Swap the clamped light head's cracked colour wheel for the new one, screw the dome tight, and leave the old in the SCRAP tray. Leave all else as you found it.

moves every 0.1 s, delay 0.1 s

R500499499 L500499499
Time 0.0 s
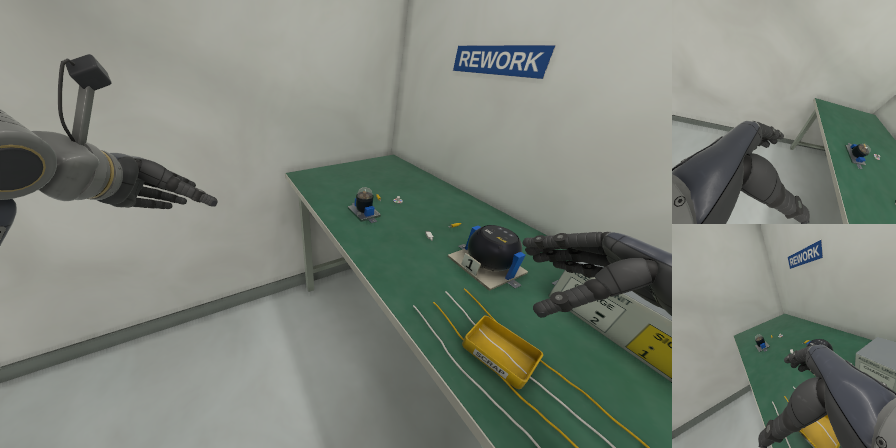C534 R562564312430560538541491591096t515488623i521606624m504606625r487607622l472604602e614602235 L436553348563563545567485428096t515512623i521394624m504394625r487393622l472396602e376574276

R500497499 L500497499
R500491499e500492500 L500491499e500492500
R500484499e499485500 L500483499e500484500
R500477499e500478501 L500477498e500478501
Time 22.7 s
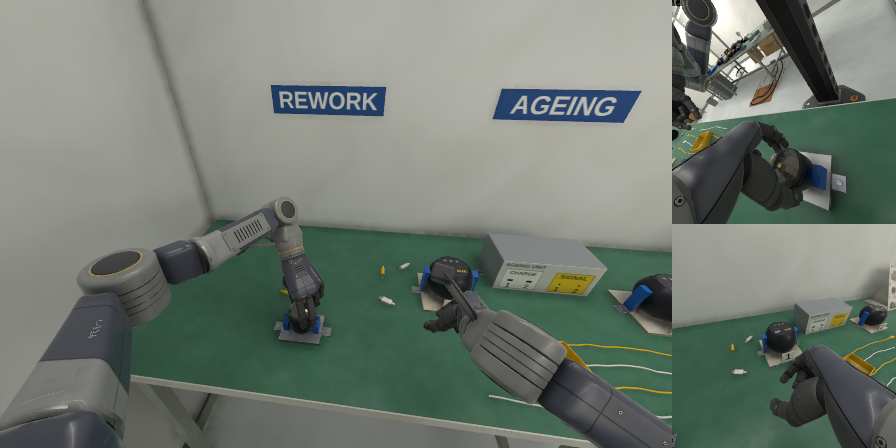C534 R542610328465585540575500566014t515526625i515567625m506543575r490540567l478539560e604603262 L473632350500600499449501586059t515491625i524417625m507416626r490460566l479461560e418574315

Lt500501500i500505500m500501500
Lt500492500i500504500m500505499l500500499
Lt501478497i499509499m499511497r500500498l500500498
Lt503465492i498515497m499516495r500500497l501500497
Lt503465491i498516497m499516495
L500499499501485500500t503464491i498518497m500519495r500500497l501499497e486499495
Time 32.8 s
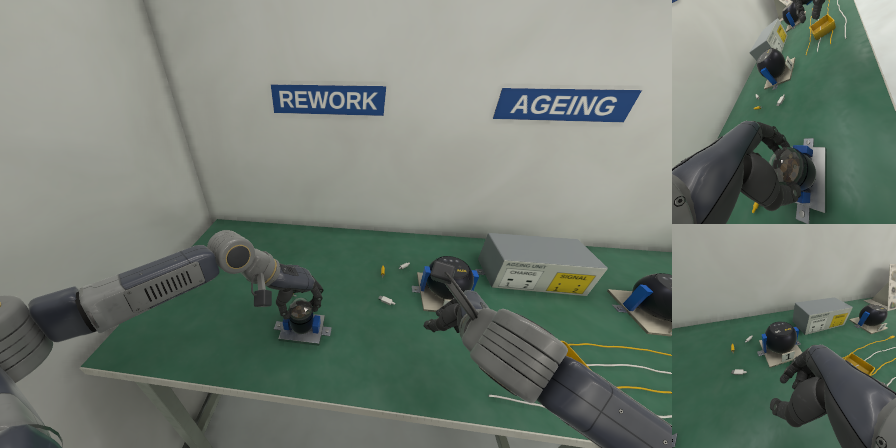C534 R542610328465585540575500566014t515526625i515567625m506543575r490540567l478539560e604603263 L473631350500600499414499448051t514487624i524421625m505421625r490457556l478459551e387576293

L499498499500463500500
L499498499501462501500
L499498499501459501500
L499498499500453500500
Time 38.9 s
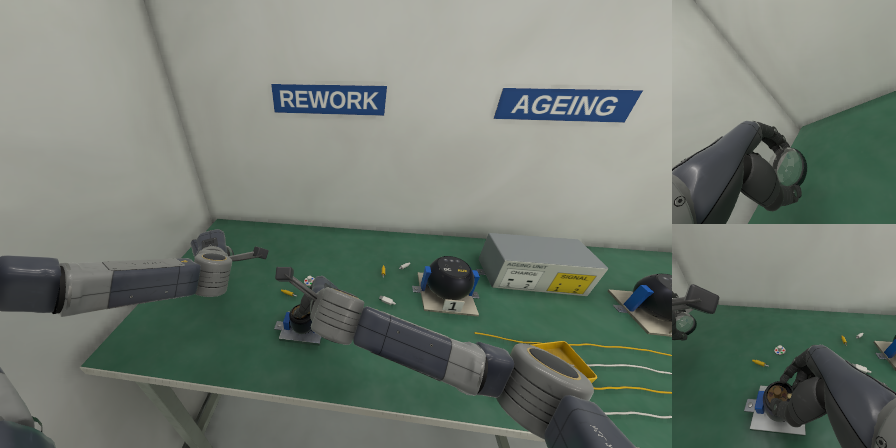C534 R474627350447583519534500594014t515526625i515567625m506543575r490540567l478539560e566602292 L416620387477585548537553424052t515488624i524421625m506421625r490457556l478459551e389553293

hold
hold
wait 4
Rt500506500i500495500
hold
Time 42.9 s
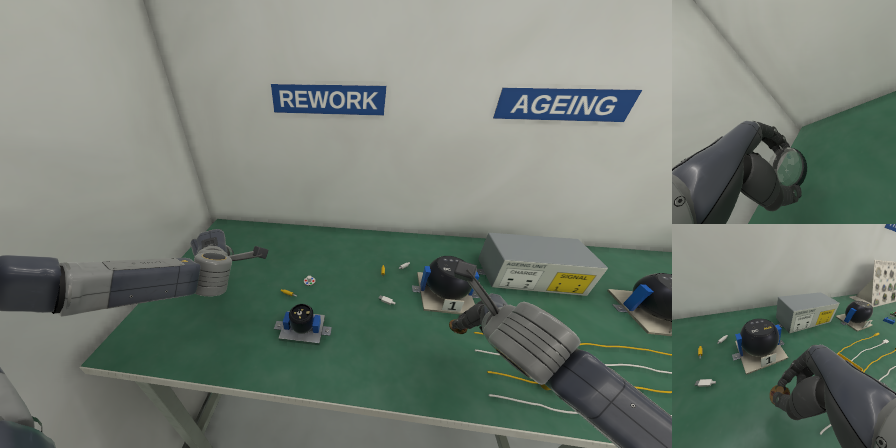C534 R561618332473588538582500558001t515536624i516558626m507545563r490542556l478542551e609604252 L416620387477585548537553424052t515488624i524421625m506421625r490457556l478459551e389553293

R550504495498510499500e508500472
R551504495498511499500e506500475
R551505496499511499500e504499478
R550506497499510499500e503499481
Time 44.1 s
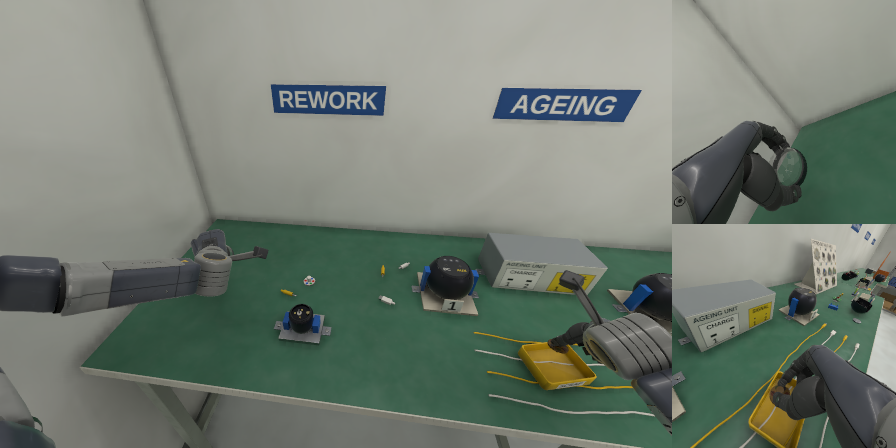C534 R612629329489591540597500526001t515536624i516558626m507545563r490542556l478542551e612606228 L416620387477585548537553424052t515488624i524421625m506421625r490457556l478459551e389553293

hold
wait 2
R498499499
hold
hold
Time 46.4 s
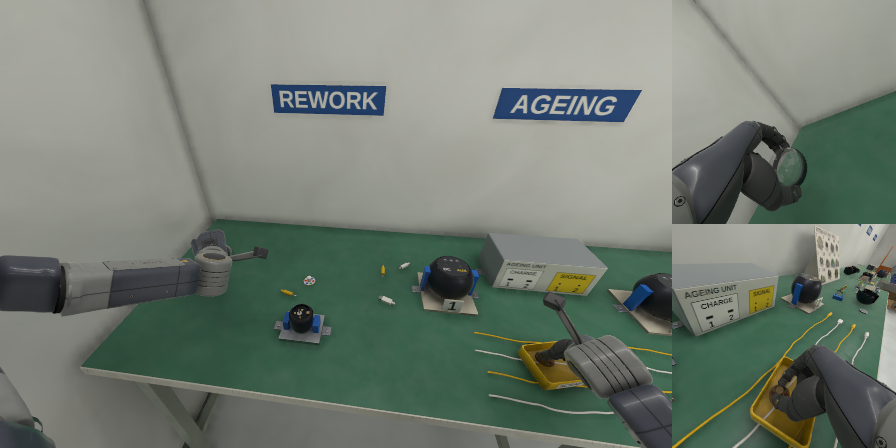C534 R611642329489591540597500525005t515533625i516560626m507545563r490542556l478542551e608611226 L416620387477585548537553424052t515488624i524421625m506421625r490457556l478459551e389553293

Rm500500504r501497503l501497503
Rm500499504r500499506l501498505
Rm500499507r500499504
Rm500500504r500500503l500500502
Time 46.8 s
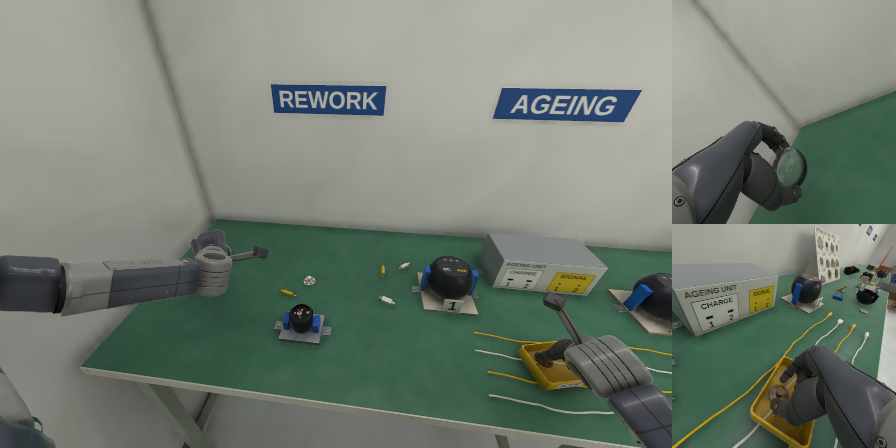C534 R611642329489591540597500525014t515527625i515568626m507544567r490540561l479539555e608611226 L416620387477585548537553424052t515488624i524421625m506421625r490457556l478459551e389553293

Rm500501504r500500502l500500502
Rm500500502r500500502
R500494499m499500502r500500502
R500484499m499500502r500500502l500500502
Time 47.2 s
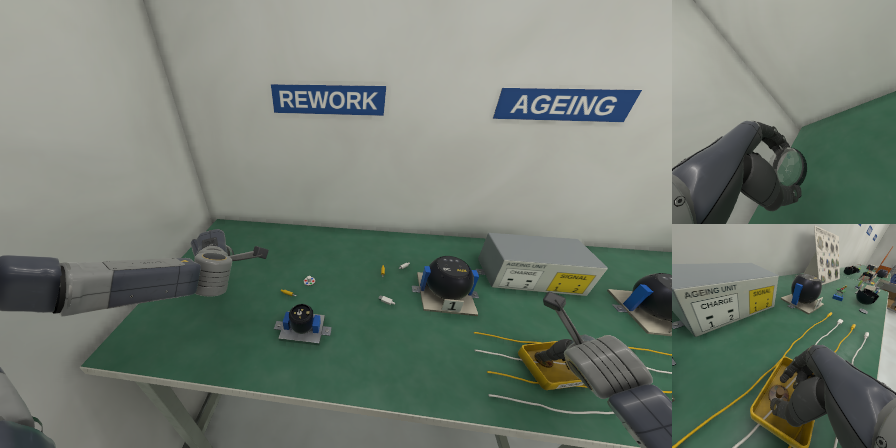C534 R611642329489591540597500525015t515526625i515568626m507544572r490540564l478539557e608611226 L416620387477585548537553424052t515488624i524421625m506421625r490457556l478459551e389553293

R494473501500499500500m500500502r500500502
R484464504501497500500e510485516
R472466508501495500500l501500501e509485521
R461477512501493500500e504491525
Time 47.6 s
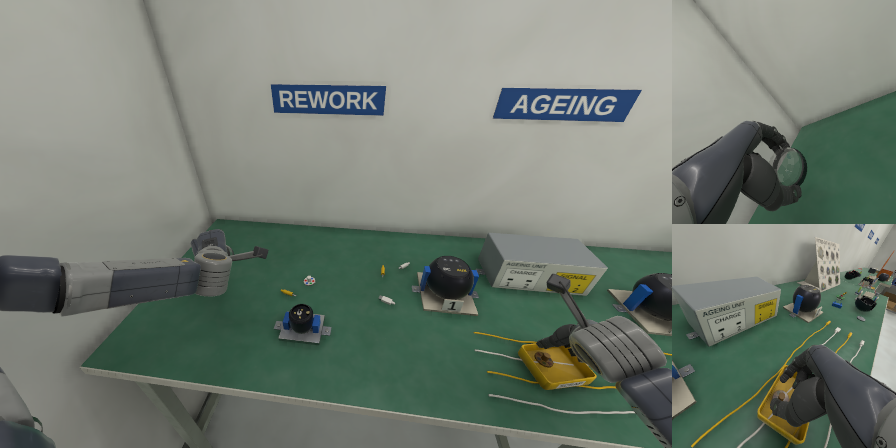C534 R607629331488591540596500528015t515526625i515568626m506544574r490540566l478539559e611607230 L416620387477585548537553424052t515488624i524421625m506421625r490457556l478459551e388553293

R454486514502491501500e499496528
R452489515502491501500e497498530
R451490515502491501500e494497532
R451492516502491501500e492497533
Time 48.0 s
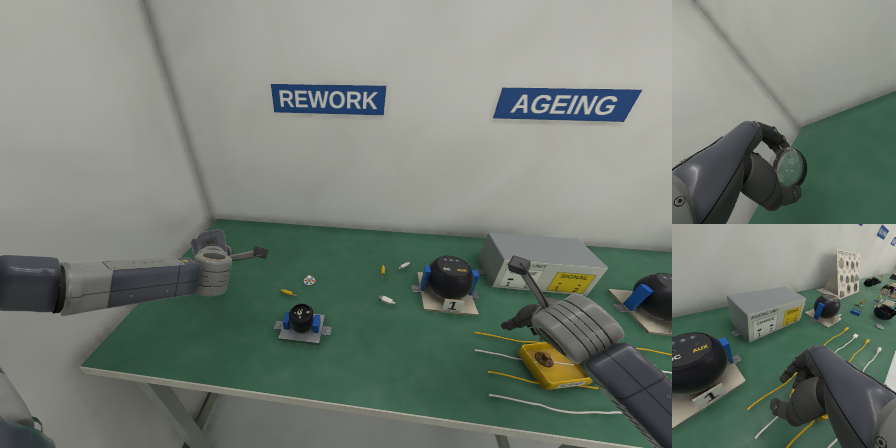C534 R587623337482590540592500540015t515526625i515568626m507544574r490540566l479539559e612604241 L416620387477585548537553424052t515488624i524421625m506421625r490457556l478459551e389553293

R452494517502491501500e490497534
R453495517502491501500e488496535
R453495517502491501500e485495535
R452496518502491501500e483496534
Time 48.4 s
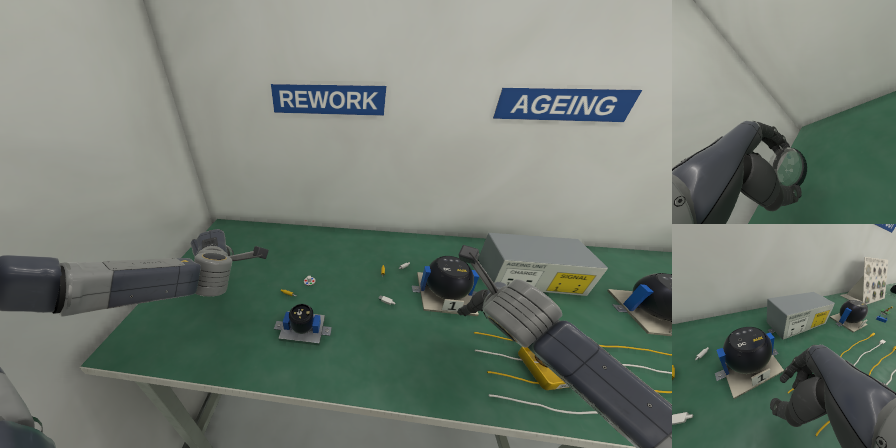C534 R565621345476589540585500552015t515526625i515568626m507544574r490540566l479539559e608603256 L416620387477585548537553424052t515488624i524421625m506421625r490457556l478459551e389553293

R453497519502491501500e481496533
R453499520502491501500e479496532
R453500520501491502500e478495530
R454500521501491502500e476495528
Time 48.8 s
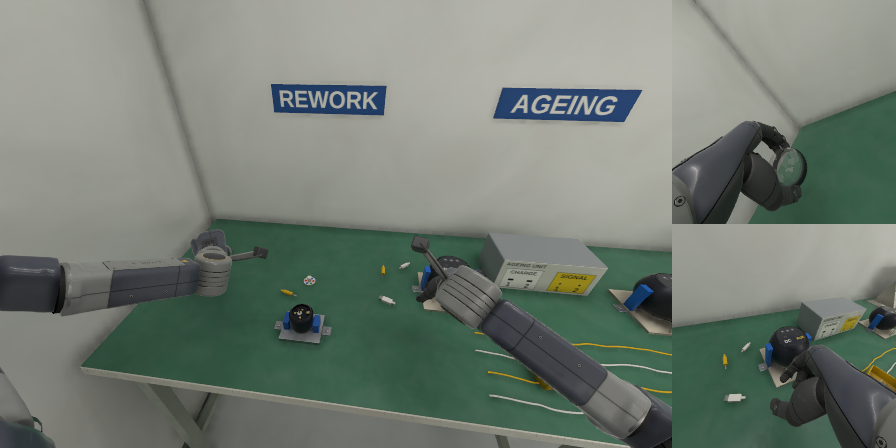C534 R544620354469587538577500563015t515526625i515568626m507544574r490540566l479539559e600601271 L416620387477585548537553424052t515488624i524421625m506421625r490457556l478459551e389553293

R455501521502492502500e475495526
R454503521502492501500e474496524
R455504522502491501500e473496523
R455505523502491502500e472496521
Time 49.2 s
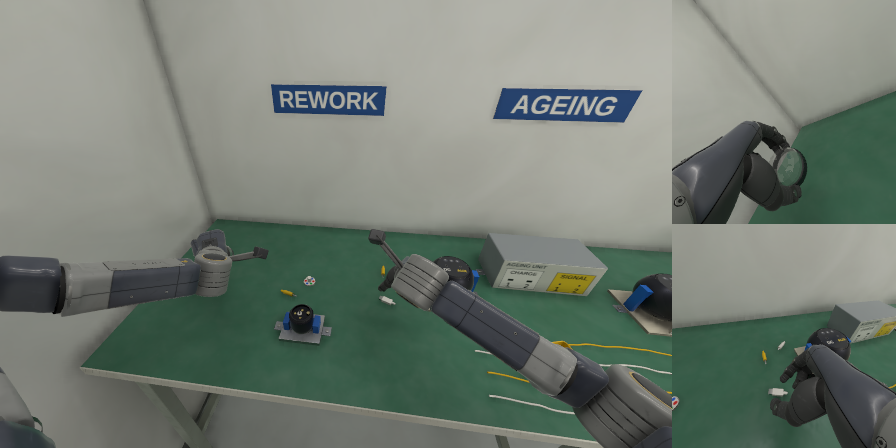C534 R523621363463586535569500573015t515526625i515568626m507544574r490540566l479539559e588599283 L416620387477585548537553424052t515488624i524421625m506421625r490457556l478459551e389553293

R456506524502492502500e470495519
R457507524502492502500e469495517
R457508524502492502500e468495516
R457509524501492502500e466494515
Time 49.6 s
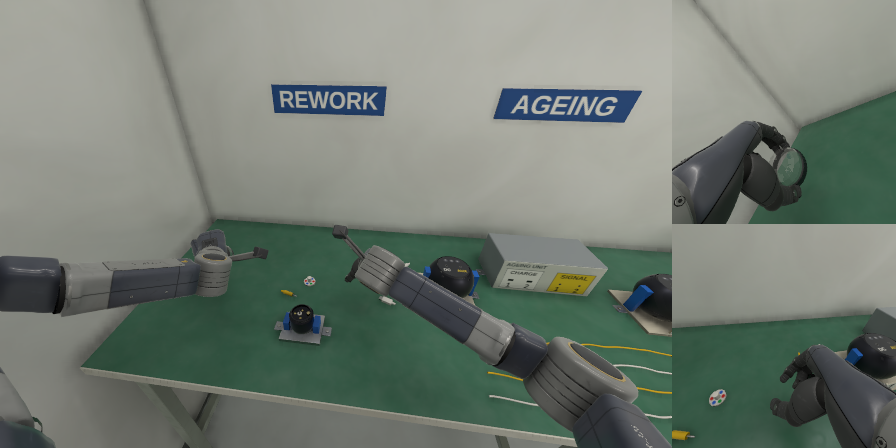C534 R503625374457584531559500581015t515526625i515568626m507544574r490540566l479539559e575596291 L416620387477585548537553424052t515488624i524421625m506421625r490457556l478459551e389553293

R458510525501492502500e463494513
R460511525502492501500e462494510
R469513519502493501500e468497507
R482516511501496501500e479502502
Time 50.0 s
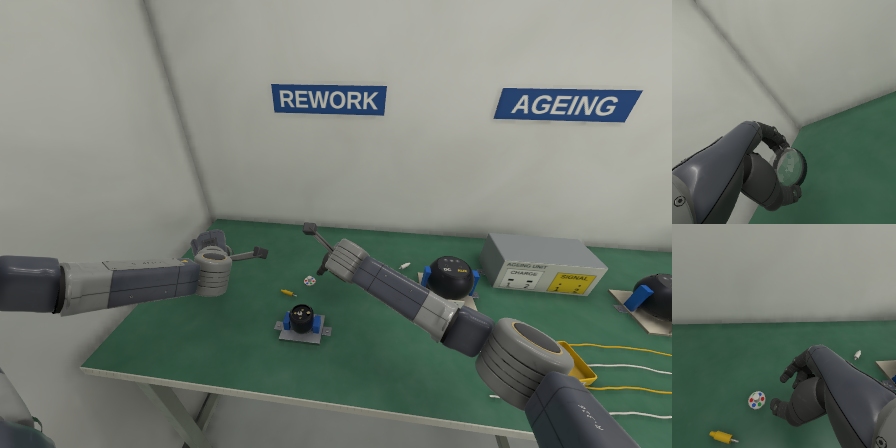C534 R484629385452583527548500588015t515526625i515568626m507544574r490540566l479539559e559594297 L416620387477585548537553424052t515488624i524421625m506421625r490457556l478459551e389553293

R494514504e489504500
R500507500e496502499
hold
hold
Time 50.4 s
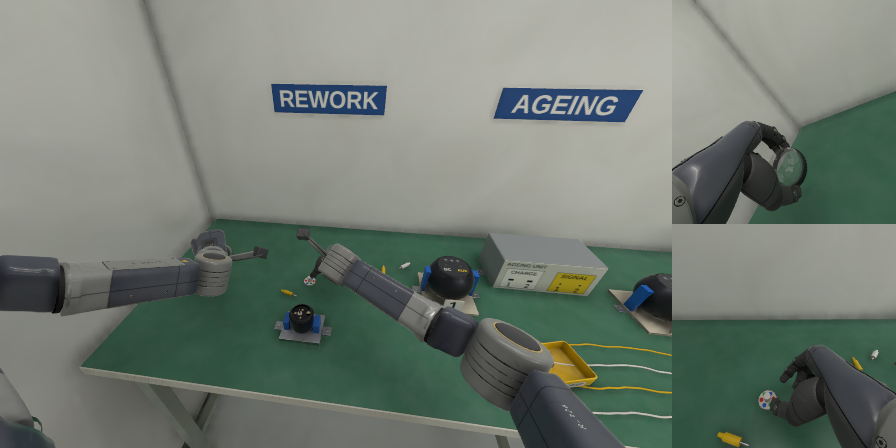C534 R481634387450583526546500589015t515526625i515568626m507544574r490540566l479539559e554594297 L416620387477585548537553424052t515488624i524421625m506421625r490457556l478459551e389553293

hold
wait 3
R502498499 Lt502464491
hold
hold
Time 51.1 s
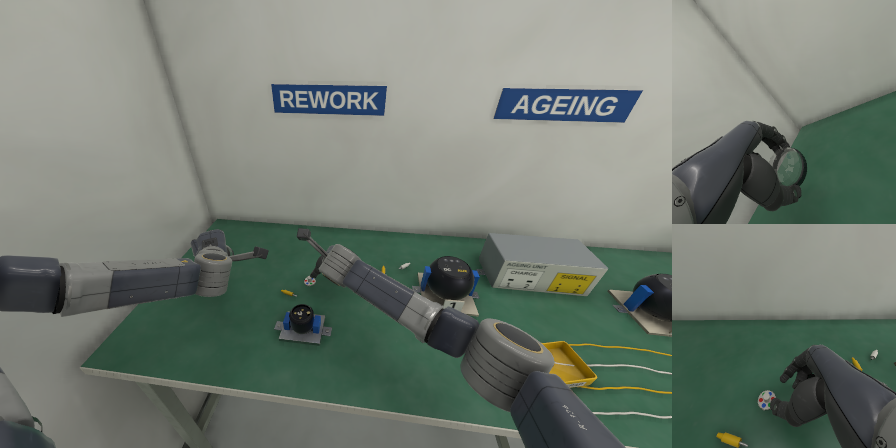C534 R481634387450583526546500589015t515526625i515568626m507544574r490540566l479539559e554594297 L416620387477585548537553424052t514488624i524421625m506421625r490457556l478459551e389553293

hold
R496507501
R491515504
R489519504
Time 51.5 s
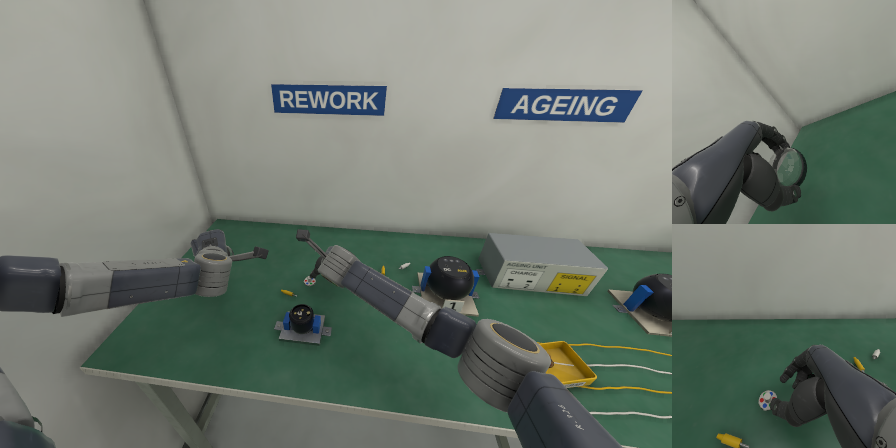C534 R480636388450583526546500589015t515526625i515568626m507544574r490540566l479539559e553595298 L416620387477585548537553424052t514488624i524421625m506421625r490457556l478459551e389553293

R490517504
R492513503
R495508501
R499504500
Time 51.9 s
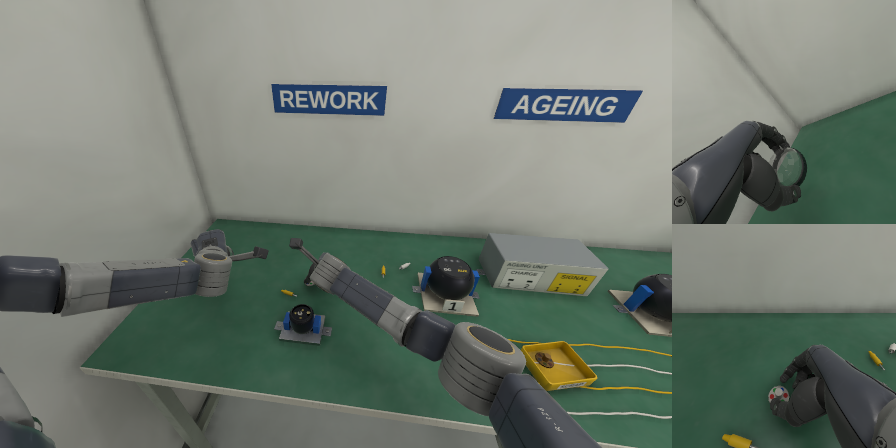C534 R476643390450583526546500589015t515526625i515568626m507544574r490540566l479539559e546596297 L416620387477585548537553424052t514488624i524421625m506421625r490457556l478459551e389553293

hold
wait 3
Rt500506500i500494500
hold
Rt500506500i500493500
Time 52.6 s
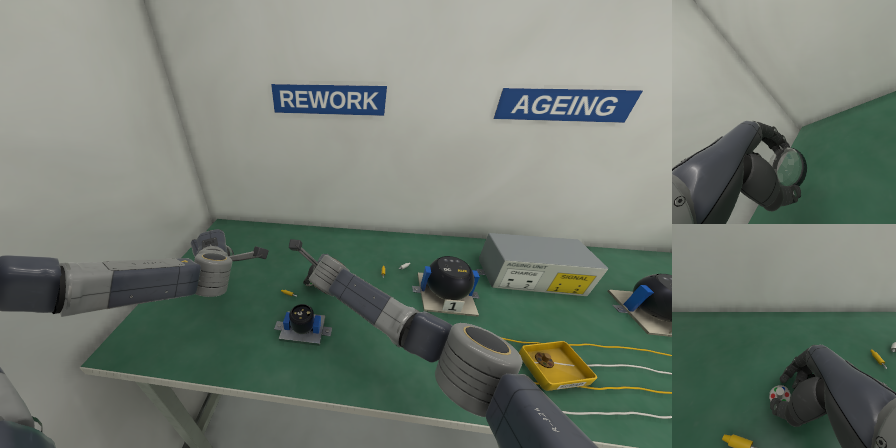C534 R476644390450583526546500589013t515527625i515567626m507544574r490540566l479539559e544596297 L416620387477585548537553424052t514488624i524421625m506421625r490457556l478459551e389553293

Rt500505500i501493500
Rt500505500i501493500
Rt500505500i501493500
Rt500503499i500495499 Lt504464491
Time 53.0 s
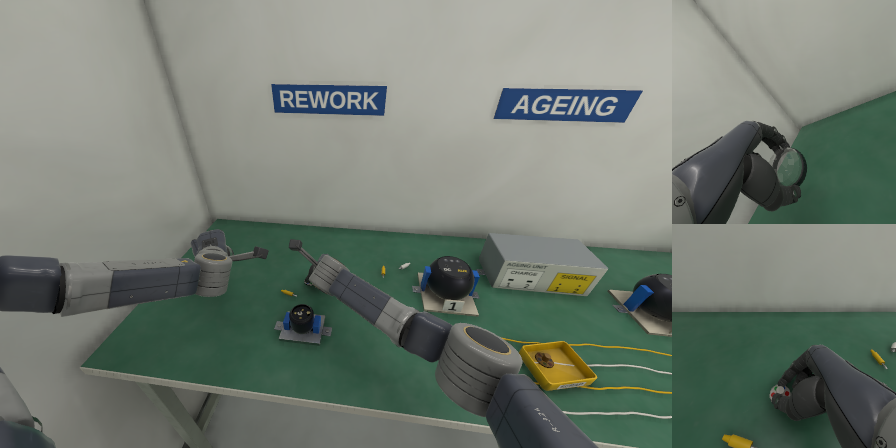C534 R476644390450583526546500589002t515534625i516559626m506544574r490540566l479539559e544596297 L416620387477585548537553424052t514488624i524421625m506421625r490457556l478459551e389553293

Rt500507497i501492496m500500498r500500498l500500499
Rt501510496i502490495m500500497r500500497l500500497
Ri502491497m500500497l501500497
R500493498t501511497i502490497m500500497r500500497
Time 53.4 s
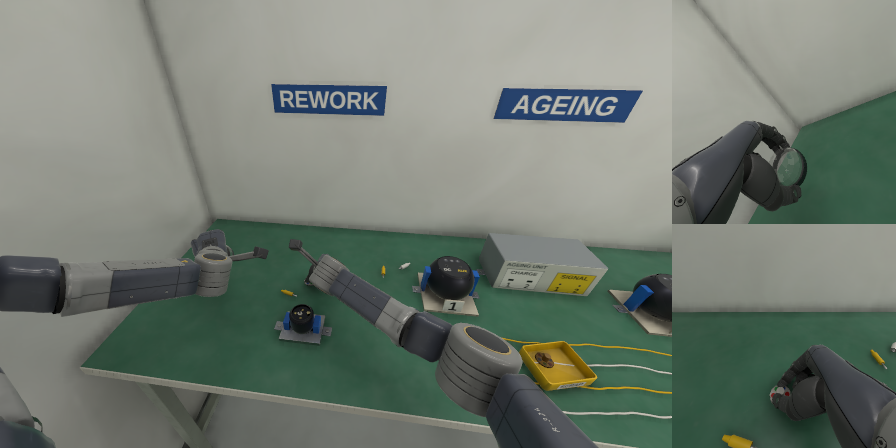C534 R476644390450583526546500589001t515534624i516557625m507544572r490540564l479539558e544596297 L416620387477585548537553424052t515488624i524421625m506421625r490457556l478459551e389553293

R500482498m500500497r500500497l501501498
R501471493m500500497l500500498e510490504
R500462482500498500500m500500497r500500497l500500498e518490504
R500461470500497500500m500500497l500500498e523495502
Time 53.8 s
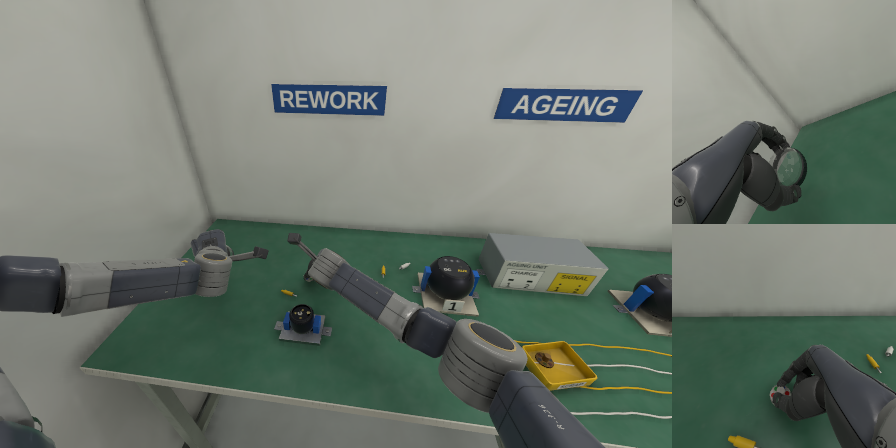C534 R475637389450583526546500589000t515535624i517557626m507544569r490540561l479540555e547594298 L416620387477585548537553424052t515488624i524421625m506421625r490457556l478459551e389553293

R499469458500496500500m500500497r500501497l500501498e525500499
R498478451500496500500e524504496
R498483448500495500500m500500497l500501498e521506495
R498488449499495500500m500501498r499501499e518508494
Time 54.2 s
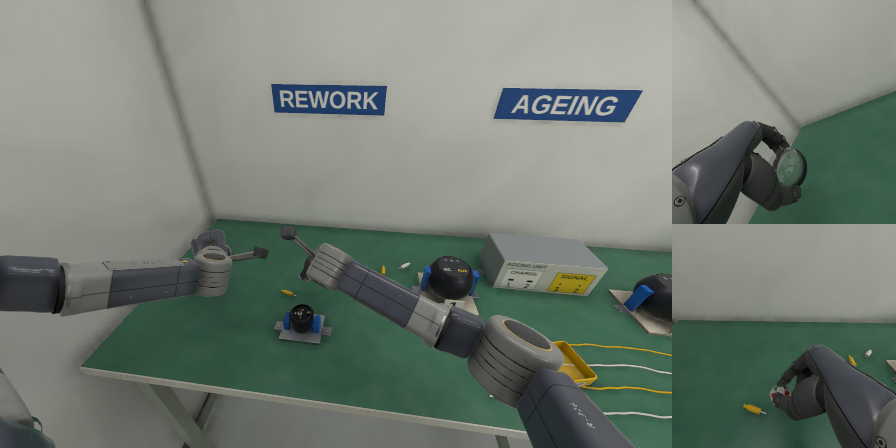C534 R474624373449583524542499591001t515535624i517557626m507544565r490541558l479540553e558593297 L416620387477585548537553424052t515488624i524421625m506421625r490457556l478459551e389553293

R498494451499495500500e514508494
R499501460500496500500e511508494
R500509475500497500500t502510498r500501499l500501499
R500510489
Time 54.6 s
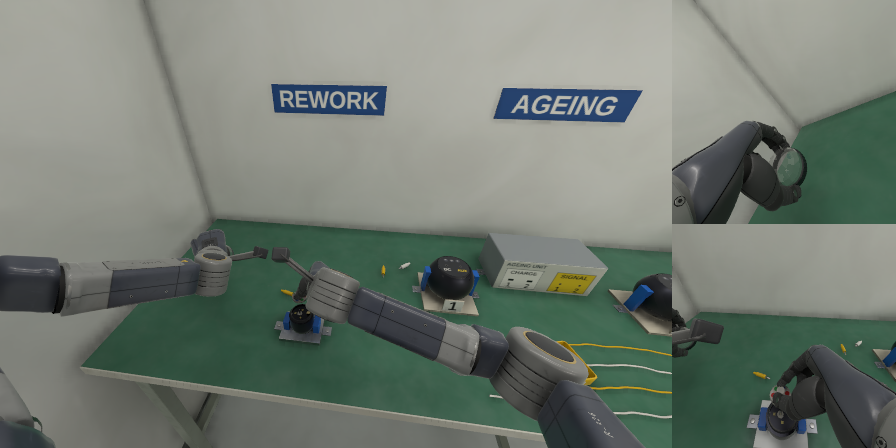C534 R474621353447583521536499593001t515535624i517557626m507545563r490541557l478541551e564597295 L416620387477585548537553424052t515488624i524421625m506421625r490457556l478459551e389553293

R500505496
hold
hold
R501502499
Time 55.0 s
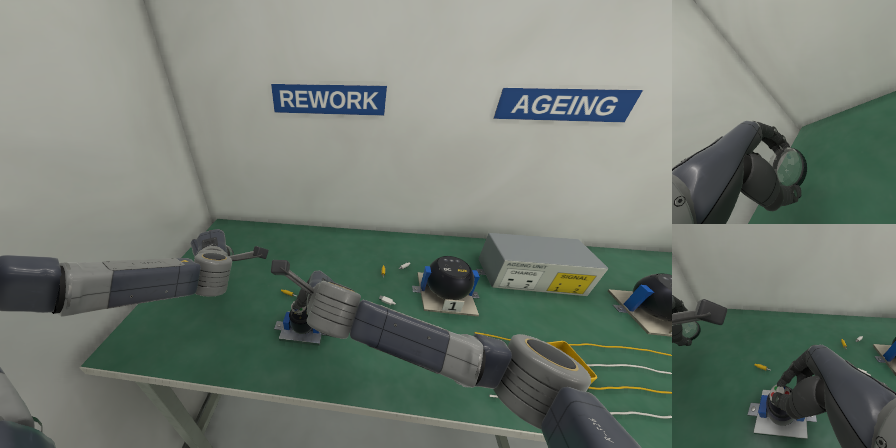C534 R473623350447583520535500594001t516535625i517557626m507545563r490542556l478542550e565599294 L416620387477585548537553424052t515488624i524421625m506421625r490457556l478459551e389553293

R501505499
R502507499
R501507499
R501507499
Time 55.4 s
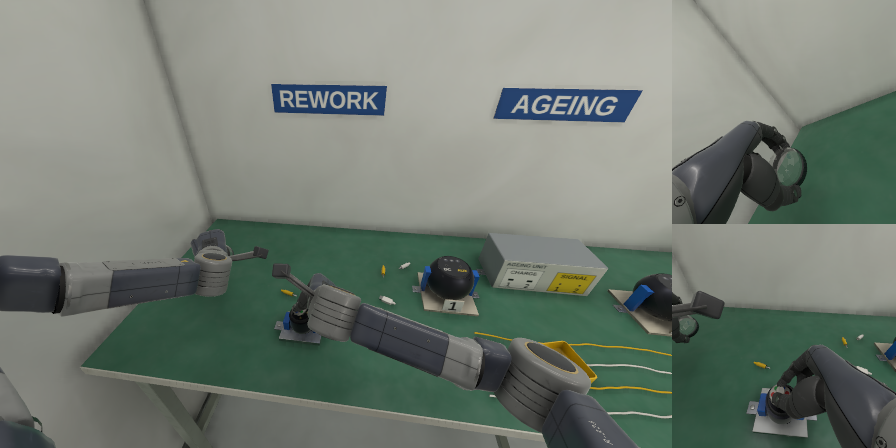C534 R474626350447583520535500594001t516535625i517557626m507545563r490542556l478542550e565600293 L416620387477585548537553424052t515488624i524421625m506421625r490457556l478459551e389553293

R501506499
R501505499
R501504499
R500502499
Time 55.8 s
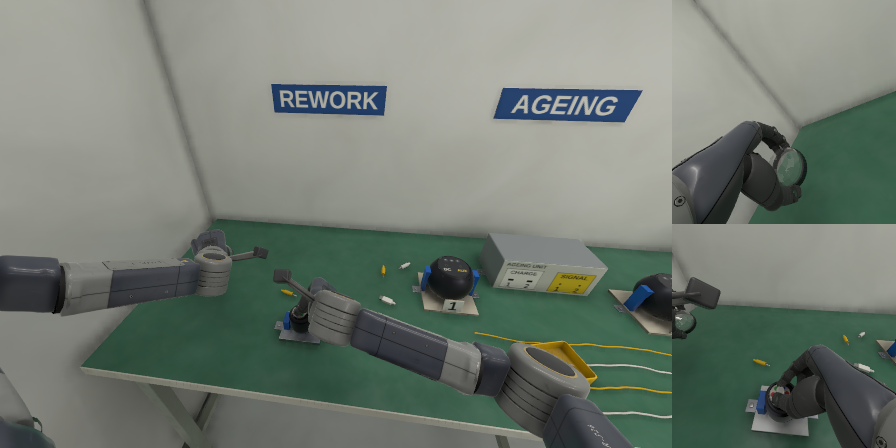C534 R474629350447583520535500594001t516535625i517557626m507545563r490542556l478542550e565601292 L416620387477585548537553424052t515488624i524421625m506421625r490457556l478459551e389553293

hold
hold
Rt501508498i501492498r500501500
Rt500503499i500497499
Rt500499500i500501500r500499500
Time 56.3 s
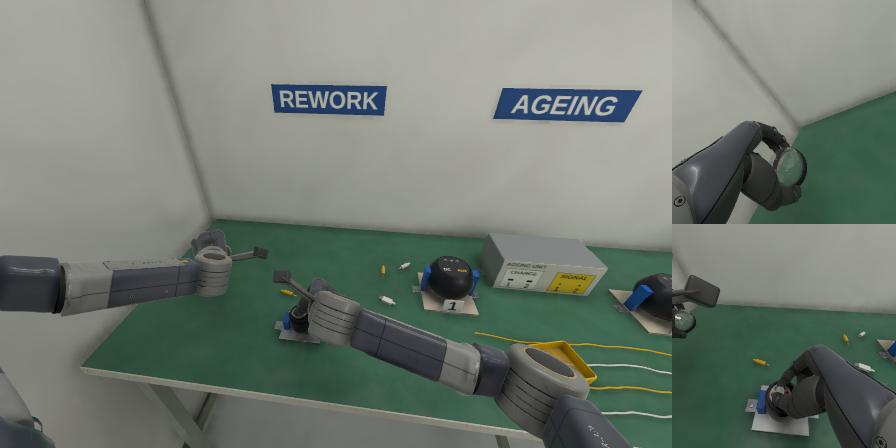C534 R473629350447583520535500594001t516535625i517557626m507545563r490542556l478542550e565602292 L416620387477585548537553424052t515488624i524421625m506421625r490457556l478459551e389553293

Rt500498500i500502500r500499500
Rt500497500i500503500
R501500499t500496500i500504500
Rt500492499i499508499m500498503r500500503l501498502
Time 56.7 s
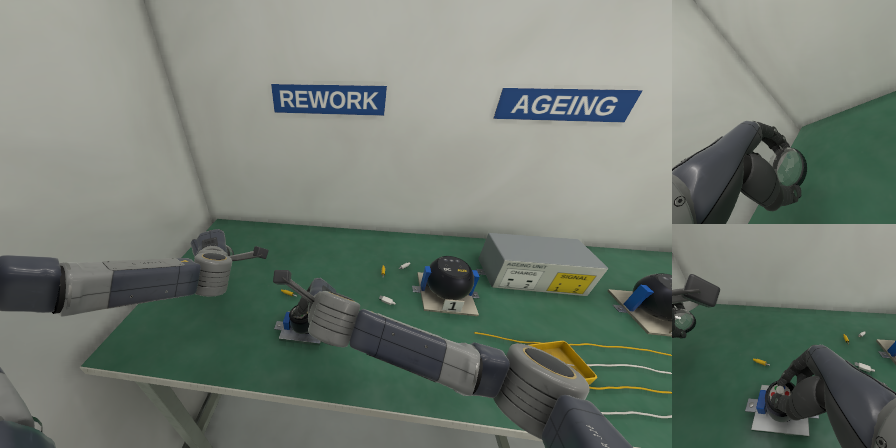C534 R473629350447583520535500594005t516533625i517560626m507545563r490542556l478542550e565602292 L416620387477585548537553424052t515488624i524421625m506421625r490457556l478459551e389553293

Rt499494499m500499503r500499504l501498505
Rm500499507r500499507l500499504
Rt499499500i499501500m500500506l500499505
R501497499i499500500m500500506r500499504 L502499498
